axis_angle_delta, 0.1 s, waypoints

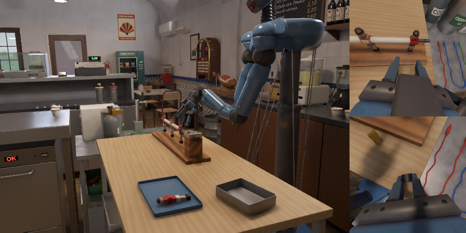R 517 -199 47, 26 41 -87, 86 -51 2, 25. L 550 -49 139, 69 18 -70, 25 -97 0, 44. Base. Camera 389 1727 483, 10 -98 -19, -99 -10 -2

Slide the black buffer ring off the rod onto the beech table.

right position: -1.2 -0.5 -0.4; rotation: 0.04 0.23 -0.97 3.3; gripper: 0.1
left position: 4.1 -1.0 3.4; rotation: 0.00 -0.05 1.00 10.8
base: 0.0 0.0 0.0
